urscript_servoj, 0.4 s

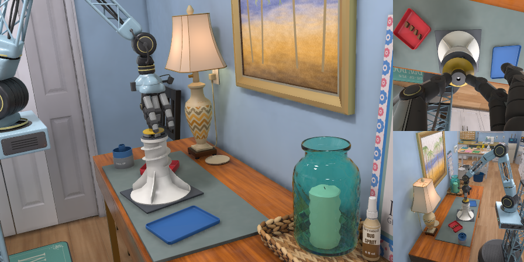R joints 37 17 16 124 -8 40 75, 526 -223 1063, 0 0 -100, -1 -100 0, 26, tips 0 -26 175, 30 94 176, 0 23 178, -30 98 175. Torso joints 561. Camera -22 -1596 1414, 45 85 -26, 87 -49 -8
servoj([0.6428, 0.2893, 0.2745, 2.1701, -0.1477, 0.6941, 1.3120])
rq_move(212)
set_thumb([0.000, -0.026, 0.175])
set_index([0.030, 0.094, 0.176])
set_middle([0.000, 0.023, 0.178])
set_ring([-0.030, 0.098, 0.175])
set_torso([0.561])

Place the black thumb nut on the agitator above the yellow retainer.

servoj([0.4922, 0.2826, 0.1076, 2.1714, -0.0852, 0.6851, 1.9933])
rq_move(237)
set_thumb([0.000, -0.013, 0.171])
set_index([0.030, 0.095, 0.176])
set_middle([0.000, 0.003, 0.170])
set_ring([-0.030, 0.097, 0.176])
